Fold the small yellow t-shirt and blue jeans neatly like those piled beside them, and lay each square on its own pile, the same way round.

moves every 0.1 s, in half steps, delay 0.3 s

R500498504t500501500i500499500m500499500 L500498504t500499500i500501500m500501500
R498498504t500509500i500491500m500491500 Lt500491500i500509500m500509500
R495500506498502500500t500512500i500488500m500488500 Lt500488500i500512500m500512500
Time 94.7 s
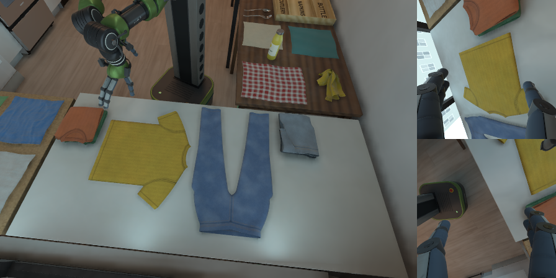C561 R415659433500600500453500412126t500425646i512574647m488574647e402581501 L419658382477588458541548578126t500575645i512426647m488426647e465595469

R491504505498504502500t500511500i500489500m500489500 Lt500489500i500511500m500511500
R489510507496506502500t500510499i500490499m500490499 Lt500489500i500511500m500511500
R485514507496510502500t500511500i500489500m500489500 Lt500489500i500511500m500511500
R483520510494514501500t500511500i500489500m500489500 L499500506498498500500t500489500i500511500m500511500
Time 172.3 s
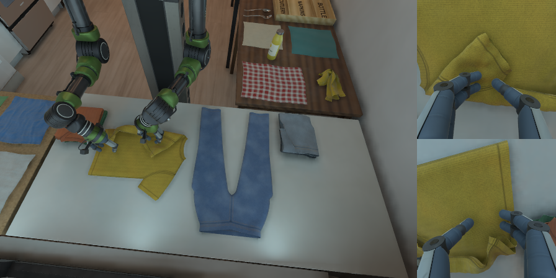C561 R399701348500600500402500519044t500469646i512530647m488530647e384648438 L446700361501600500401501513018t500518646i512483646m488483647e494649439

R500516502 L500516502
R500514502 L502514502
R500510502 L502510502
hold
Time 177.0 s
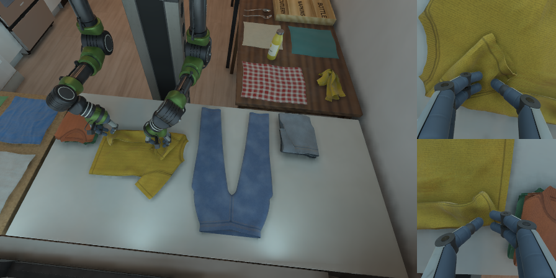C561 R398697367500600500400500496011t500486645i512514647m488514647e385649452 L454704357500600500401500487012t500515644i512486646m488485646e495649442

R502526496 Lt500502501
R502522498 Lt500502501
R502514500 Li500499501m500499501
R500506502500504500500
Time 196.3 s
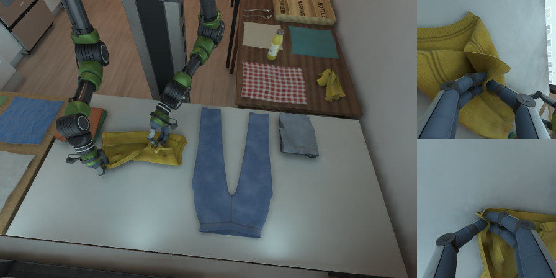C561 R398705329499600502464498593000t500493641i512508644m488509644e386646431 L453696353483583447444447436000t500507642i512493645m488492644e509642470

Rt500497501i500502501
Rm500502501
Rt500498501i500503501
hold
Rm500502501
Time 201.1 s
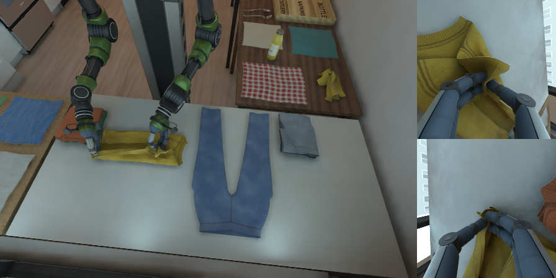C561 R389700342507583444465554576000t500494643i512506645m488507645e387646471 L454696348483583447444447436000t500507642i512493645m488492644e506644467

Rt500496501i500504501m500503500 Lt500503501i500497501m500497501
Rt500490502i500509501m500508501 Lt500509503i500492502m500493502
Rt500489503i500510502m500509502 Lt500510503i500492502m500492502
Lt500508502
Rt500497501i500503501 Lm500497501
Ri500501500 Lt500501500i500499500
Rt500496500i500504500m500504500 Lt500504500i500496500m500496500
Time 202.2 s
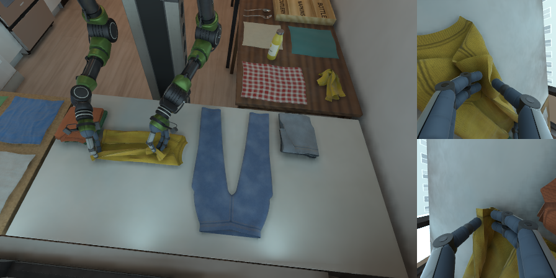C561 R389700342507583444465554576017t500482646i512516647m488516647e387646471 L454696348483583447444447436017t500518646i512484647m488483647e506644467

Rt500498500
hold
hold
hold
R500498502502500500500 L502500504
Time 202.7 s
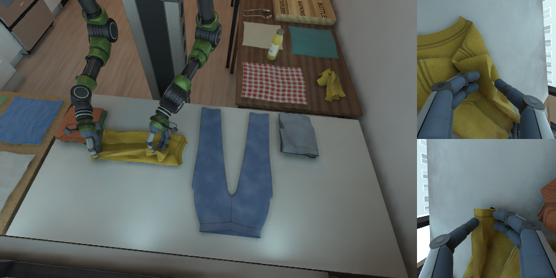C561 R389700342507583444465554576025t500478646i512521647m488520647e387646471 L454696348483583447444447436026t500522646i512479647m488479647e506644467

R500498504506500501500 L501500508
R502498504512498503500 L503500514
R501498506518498504500 L504498522
R501496508524498506500 L505498529
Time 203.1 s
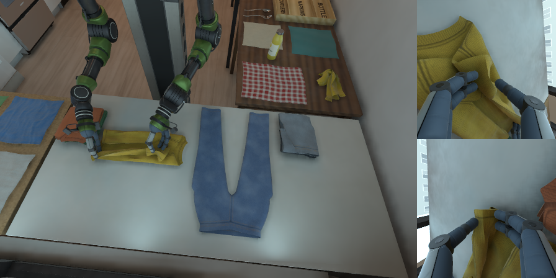C561 R389700343507583444465554577028t500477646i512522647m488522647e387646471 L454696348483583447444447436029t500524646i512477647m488477647e506644467

R501496510529500507500 L507498535
R501496512533500507500 L507498537
R501496514537500508500 L506498539
R501496514539498508500 L507498537
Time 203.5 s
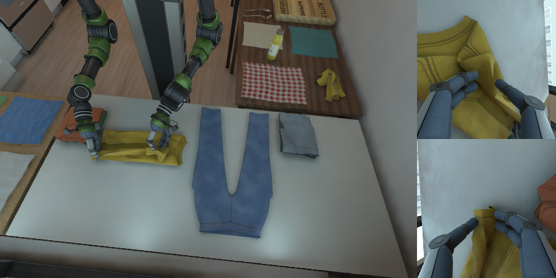C561 R389700344506588452464546581028t500477646i512522647m488522647e386647469 L454696351483583447444447436030t500524646i512477647m488477647e508643469

R499496514539498508500 L507498537
R501496514539498508500 L507498533
R501496514539498508500 L505498531
R501494514537498508500 L504498522
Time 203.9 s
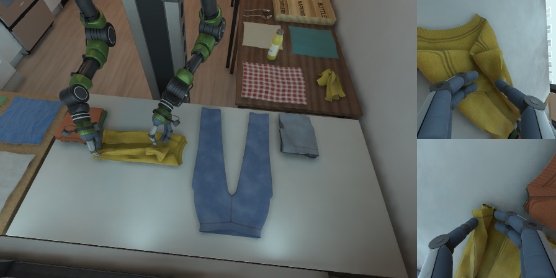C561 R389700346502596471462528588028t500477646i512522647m488522647e386648464 L455696357483583447444447436030t500524646i512477647m488477647e511640474

R501496512535498507500 L502498516t500504500i500496500m500496500
R501498512529498507500 L501496510500502498500t500505500i500495500m500495500
R501498510526498504500 L501494506502504498500
R501498508520500504500 L504488502505506494500
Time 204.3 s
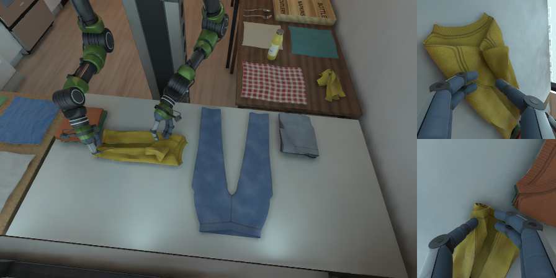C561 R389699349498600494460505591028t500477646i512522647m488522647e385649455 L456696362483583447444447436030t500524646i512477647m488477647e514638477

R502498504514500503500 L504482502507508493500
R502500504510500503500 L506476503509512489500
R500502502510500503500 L506472503511514487500
R502506502512500505500 L508468503511516485500
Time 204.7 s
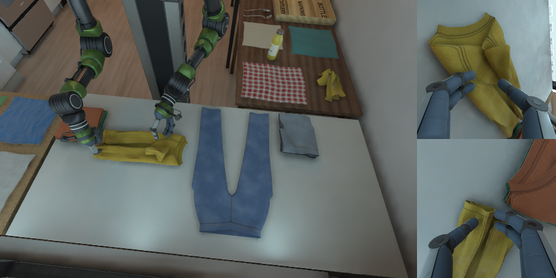C561 R389699351495600508459491591028t500477646i512522647m488522647e385649447 L457695363483583447443448437038t500528646i512473647m488473647e514638478

R504510500513500507500 L508466503513518485500
R506514501517500508500 L508464503514518483500
R506512501517500508500 L510464503516520483500
R504510500515500507500 L510464503516520483500
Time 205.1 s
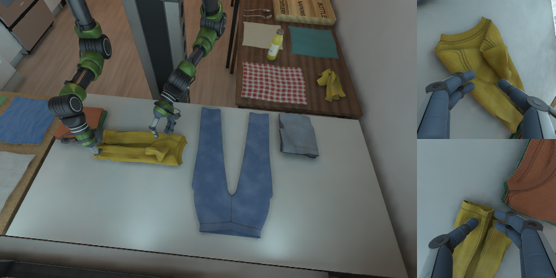C561 R389699351493599516459483590028t500477646i512522647m488522647e385648444 L458691363485587454434457439039t500529646i512472647m488472647e511638478

R502506500512500505500 L510464503516518483500
L508466505514518483500
L508468505511516485500
L508472505511514487500
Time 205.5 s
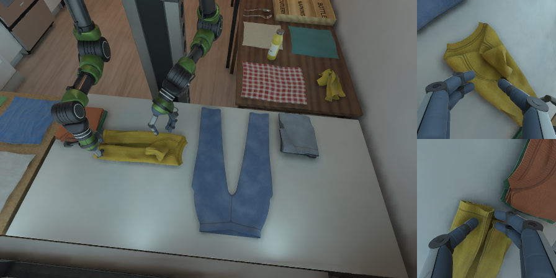C561 R390702351489596525460472588028t500477646i512522647m488522647e385648439 L460685364489592463424468443039t500529646i512472647m488472647e507640476

L506476503509512489500
L504482502509510491500
L502486502
L502492502
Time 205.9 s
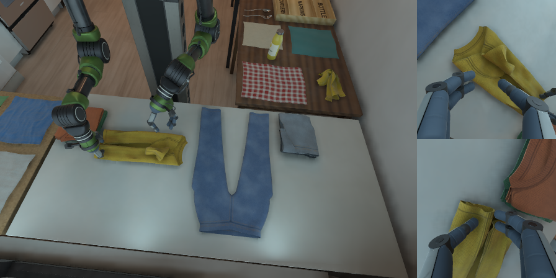C561 R390702351488595528461469587028t500477646i512522647m488522647e386648437 L461680364495595470416480449039t500529646i512472647m488472647e505643471

hold
hold
hold
L500500500500500498500t500508500i500492500m500492500
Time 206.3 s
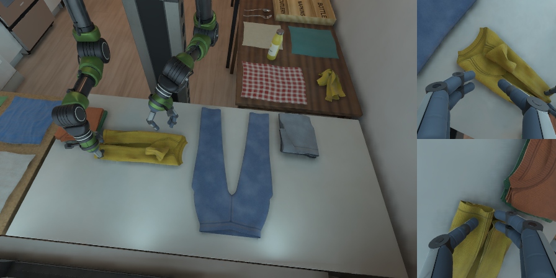C561 R390702351488595528461469587028t500477646i512522647m488522647e386648437 L462678364497597474413485453039t500529646i512472647m488472647e504644468

Rt500499500 L498500496502500496500t500516500i500484500m500484500
L499500492507498495500t500524500i500477500m500477500
L497500490509496495500i500481500m500481500
L497502486511494493500i500488499
L496504482513494491500
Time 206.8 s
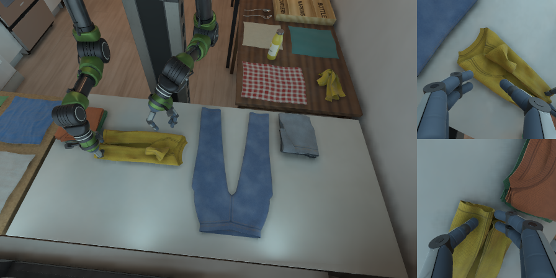C561 R390702351488595528461469587028t500477646i512522647m488522647e386648437 L462678364498597475413486452052t500535646i512466647m488466647e503644467

L494504477515492489500
L494504473517492488500
L495504471519490486500
L495506469522490484500
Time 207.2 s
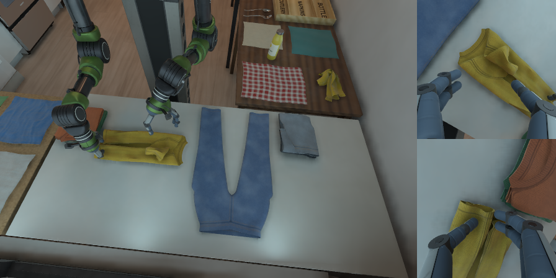C561 R390702351488595528461469587028t500477646i512522647m488522647e386648437 L461678362503598481414492449088t500553646i512448647m488448647e502646461

L493506467522488484500
L493506467522488484500
L495506465522488484500
L495506465524490484500
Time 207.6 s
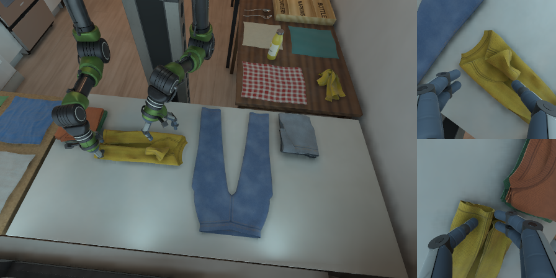C561 R390702351488595528461469587028t500477646i512522647m488522647e386648437 L461679358510599490416503445089t500554646i512447646m488447647e498648449

L495506467524490484500
Rt500500499 L493506467522490484500
L495506469520490484500
L495504471519490486500
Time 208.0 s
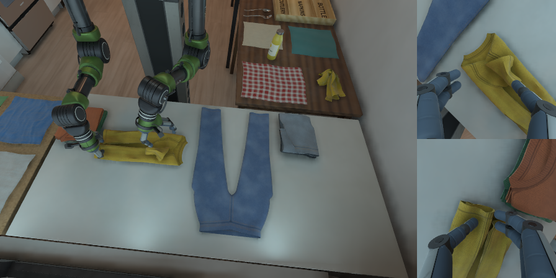C561 R390702351488595528461469587028t500477646i512522647m488522647e386648437 L460681351521598506422520441089t500554646i512447646m488447647e493649435

Rt500500501 L496504474517490488500
Rt500500501 L496504476515492489500
L498504480513492491500
L498502484511494491500
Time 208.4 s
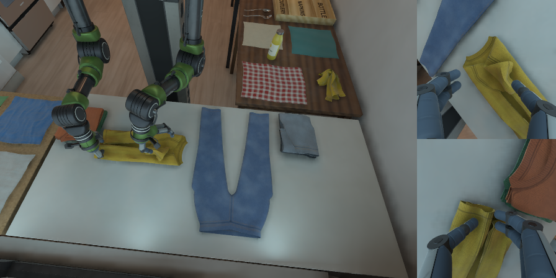C561 R390702351488595528461469587028t500477645i512522647m488522647e386648437 L459682346529594520428535440089t500554646i512447646m488447647e488647423

L499502490509496493500
L499502494
L500514500502498498500
L500524504
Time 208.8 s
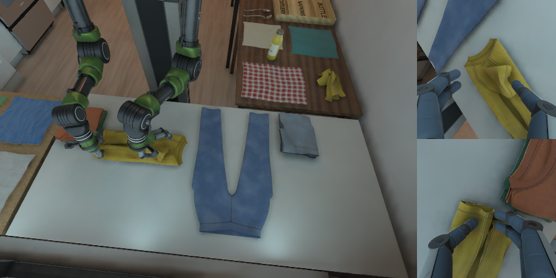C561 R390702351488595528461469587028t500477646i512522647m488522647e386648437 L459683343533590528433543440089t500554646i512447646m488447647e484645415

L501534508
L501536510
L501536510
L501536510
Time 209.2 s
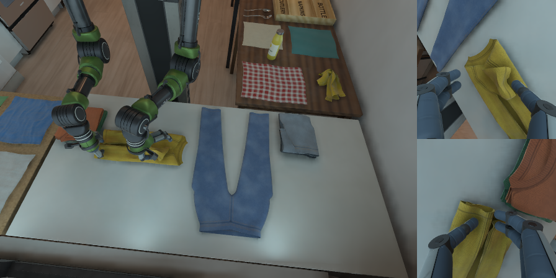C561 R390702351488595528461469587028t500477646i512522647m488522647e386648437 L458685342535588532435547440089t500554646i512447646m488447647e483644413

L502526516
L504514524
L503504530
L503500530
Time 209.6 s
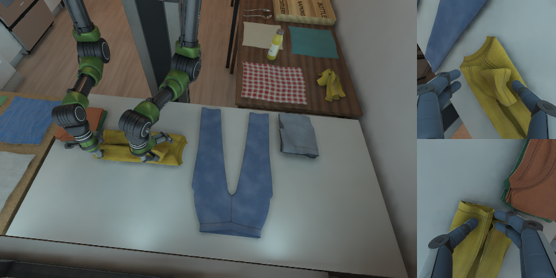C561 R390702351488595528461469587028t500477646i512522647m488522647e386648437 L458691343535588532435547440089t500554646i512447646m488447647e484645415

L503496530
L503490530
L503488532
L505488533
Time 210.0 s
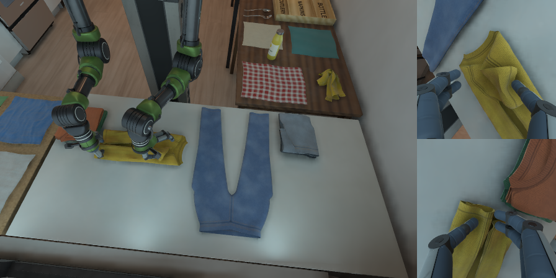C561 R390702351488595528461469587028t500477646i512522647m488522647e386648437 L459693347535588532435547440089t500554646i512447646m488447647e486646419

L505488533
L507490535
L507490535
L509492537
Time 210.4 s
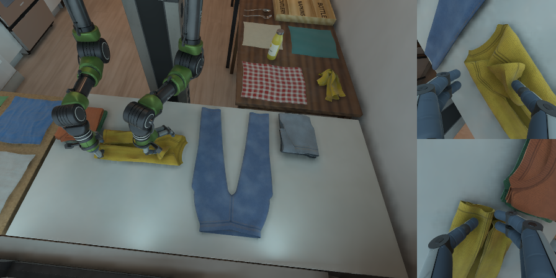C561 R390702351488595528461469587028t500477646i512522647m488522647e386648437 L460691352535588531435547440089t500554646i512447646m488447647e487647423

L510496539
L510500543
L512506545
L512508545
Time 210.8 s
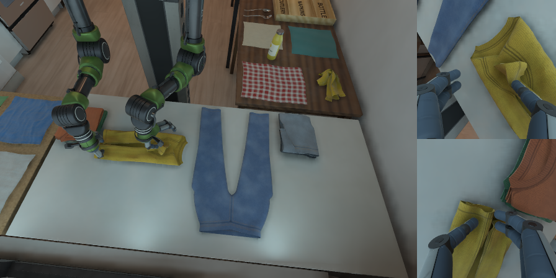C561 R390702351488595528461469587028t500477646i512522647m488522647e386648437 L461690357535588531435547440089t500554646i512447646m488447647e489648428

L510510541
L510512541
L510512539
L510512539
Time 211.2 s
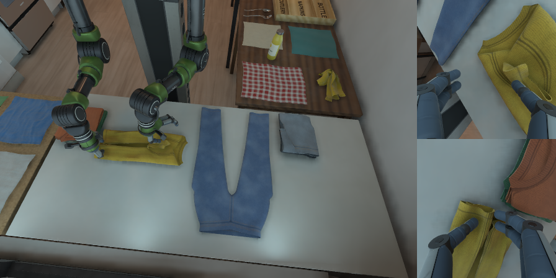C561 R390702351488595528461469587028t500477646i512522647m488522647e386648437 L463690365535588531435547440089t500554646i512447646m488447647e492648434

L509500535
L505486531
Rt500499500 L503476528
L504474526
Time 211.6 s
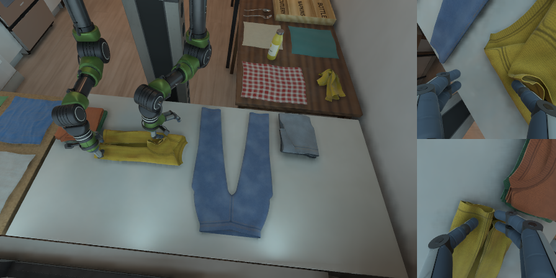C561 R390702351488595528461469587028t500477646i512522647m488522647e386648437 L464693371535588532435547440089t500554646i512447646m488447647e495649440

L502480518
hold
hold
hold
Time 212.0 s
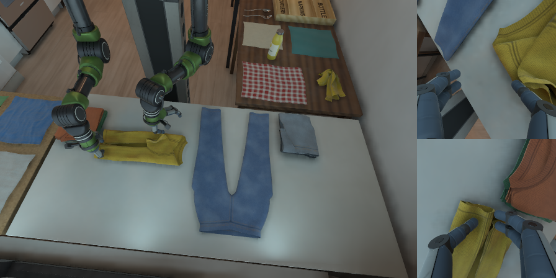C561 R390702351488595528461469587028t500477646i512522647m488522647e386648437 L465690376535588531435547440089t500554646i512447646m488447647e497648444

hold
hold
Rt500500499
R502496502t500496500i500503500m500504500 L502498502t500493500i500508500m500507500
R502490502 L504498502500502502500t500489500i500512500m500511500
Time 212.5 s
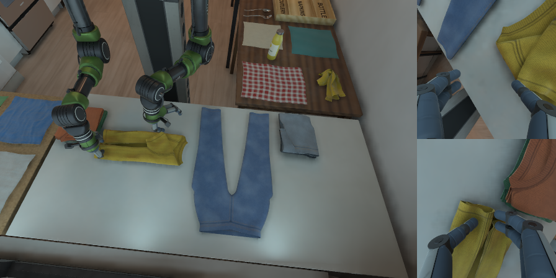C561 R390702351488595528461469587028t500476645i512522647m488522647e386648437 L465689377535588532435547440089t500554646i512447646m488447647e497648445

R502484502i500503500 L510494505498504502500t500489500i500512500m500511500
R502478502t500499501 L515492507496506504500t500500499i500501500m500500499
R502476502 L521488510495506506500t500495500i500504500m500503500
R502476500t500501500 L527484511493508507500t500498500
R502480502500498500500t500493500i500507500m500507500 L533482513491510507500t500495500i500505500m500505500
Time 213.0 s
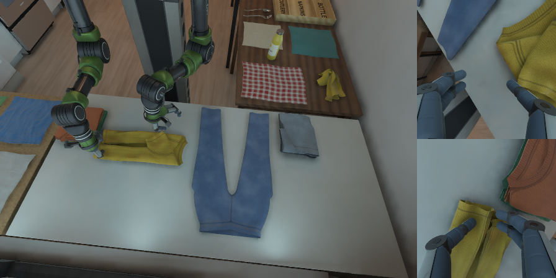C561 R390701351488595528461469587035t500473645i512525647m488525647e386648437 L466688377534589531434546441069t500544646i512458646m488457647e498648445

R502486502500496500500t500492500i500509500m500508500 L539478514489512509500t500497500m500505500
R502492504498492498500 L543476516489514509500t500494500i500504500
R502496504496486496500 L546474518489514511500t500498500i500501500
R501496506496480496500 L550472519487516513500
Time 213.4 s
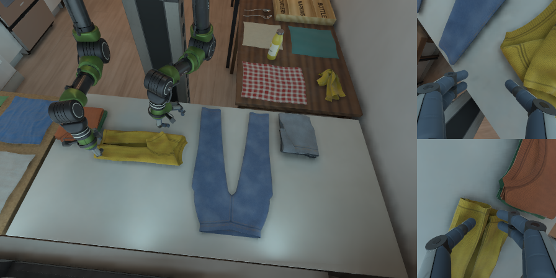C561 R391697351488595528460469586041t500470646i512528647m488529647e386648437 L471686379532591525429541442064t500541646i512460646m488459647e500648450

R503494508495474493500 L554470519487516513500
R503492510495468491500 L556468519487518513500
R503492510493464489500 L558468520487518513500
R503492512493460489500 L558468522487518513500
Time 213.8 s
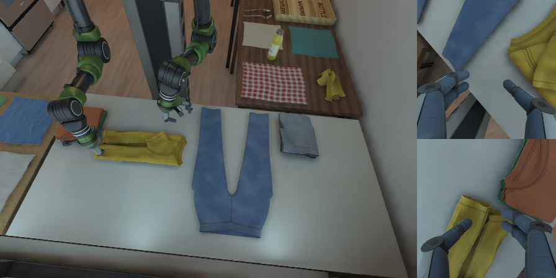C561 R391696352487596525452472583051t500465646i512534647m488533647e386648438 L479681381527595516422532446059t500538646i512462647m488462647e501646460

R503492512491456489500 L560468522485518515500
R503490512491454489500 L550472519487516513500
R503490512491454487500 L533480513491512507500
R503490512493460489500
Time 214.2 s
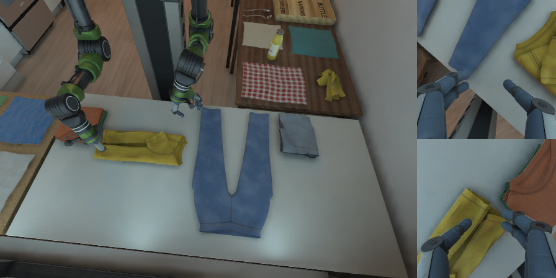C561 R392695353488597519434478572051t500465646i512534647m488534647e385648440 L488676384520598506414521453059t500539646i512462647m488462647e497643470

L506498503498502500500
R502498504498488496500 L502500500
hold
hold
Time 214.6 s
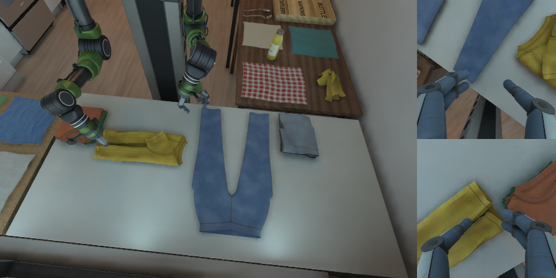C561 R392694355490599511417486554051t500465646i512534647m488534647e385648443 L494673386516599500411515458059t500539646i512462647m488462647e490642475

hold
R500498502500498500500t500504500i500496500m500496500 L502500498
R500500502500496500500t500503499i500498499m500497499 L505500494498498500500
R502500504498492500500t500509498i500493499m500493499 L505500494
R502502504498490498500t500503499i500498499m500498499 L504500496498496500500
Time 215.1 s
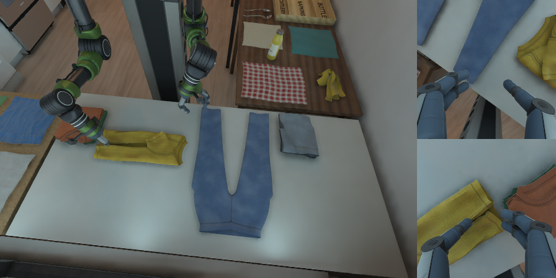C561 R392694355491599510415487551051t500465646i512534647m488534647e385648443 L494673386516599500411514457059t500539646i512462647m488462647e490642475

Rt500507498i500494499m500494499
Rt500498501i500500501m500500501
Ri500500501m500501501
hold
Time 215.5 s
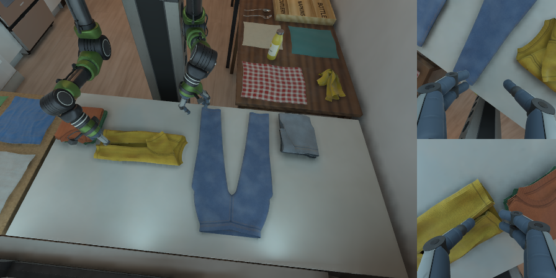C561 R392694355491599510413488548040t500472645i512529646m488529646e385648444 L495673384516599499411514456059t500539646i512462647m488462647e490642474

Rm500501500
hold
R502500502498498500500 L501500492498500500500
R502500502498494500500 L506500474494498499500
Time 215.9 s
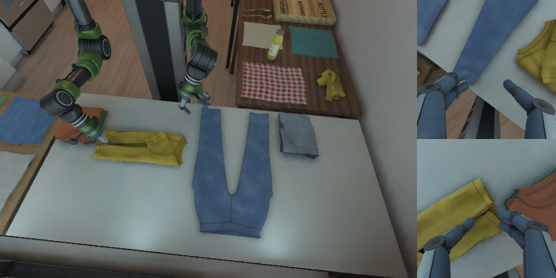C561 R392694355492599509412488547041t500470646i512529647m488529647e385648444 L495673384516599499412514456059t500539646i512462647m488462647e490642474

R502502504498488498500 L510500453492498497500
R504504504498484496500 L516498435488496497500
R504506504497478494500 L519496421486494497500
R503506506495472493500 L522494412484492495500
R505506509495470493500 L527490408482492494500
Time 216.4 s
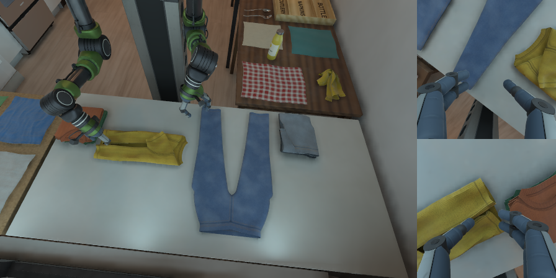C561 R393694355492599508410489543042t500470646i512529647m488529647e385648444 L496674379517598496412514454059t500539646i512462647m488462647e490643471

R505508509495468493500 L529488406482492494500
R505508509495470493500 L531488408482492494500
R505508507495470493500 L532488413482490494500
R503506506496476496500 L534490421484490495500
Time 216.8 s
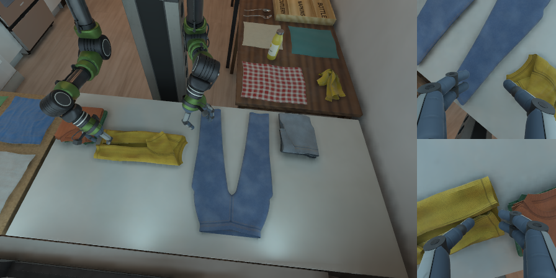C561 R394696356495600504404494529042t500470646i512529647m488529647e384648444 L500673364520597489414512450059t500539646i512462647m488462647e491646461

R504504504496482496500 L536494433486488495500
R502504504498488498500 L543498444488488495500
R500506502 L553500453490484495500
R500510502 L564500460490482495500
